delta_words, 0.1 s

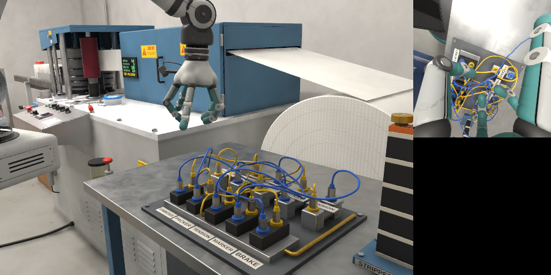R -36 185 857, -7 100 -2, 99 7 12, 47, tips 0 -32 136, 113 -37 129, 19 25 135, -18 25 135, -109 -35 133. Base. Camera 1189, -1 26 97, 100 3 0

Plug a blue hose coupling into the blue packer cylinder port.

R right 4 down 3 away 56 tipaway 1 cw 18 tipleft 2 close 3t500502497i500500501m498499497r501499497l497499497 B500500500
